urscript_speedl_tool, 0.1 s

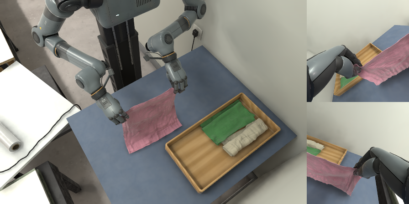R -132 883 442, 37 93 -1, 45 -19 -87, 0, tips 16 41 124, 24 51 125, 6 49 125, -13 48 121. L 87 884 576, 10 98 -17, -50 20 84, 0, tips 16 -45 121, 24 -54 124, 6 -55 124, -13 -51 121. Base. Camera 1938, -1 87 50, 100 1 0

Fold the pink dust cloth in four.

speedl(in_tool([-0.014, -0.055, 0.035, 0.04, 0.07, 0.06]), a=5) # right
rq_move(255) # right
set_thumb([0.000, 0.000, 0.000]) # right
set_index([0.000, 0.000, 0.000]) # right
set_middle([0.000, 0.000, 0.000]) # right
set_ring([0.000, 0.000, 0.000]) # right
speedl(in_tool([-0.001, 0.054, 0.047, -0.04, 0.01, 0.03]), a=5) # left
rq_move(255) # left
set_thumb([0.000, 0.000, 0.000]) # left
set_index([0.000, 0.000, 0.000]) # left
set_middle([0.000, 0.000, 0.000]) # left
set_ring([0.000, 0.000, 0.000]) # left
set_base([0.000, 0.000, 0.00])
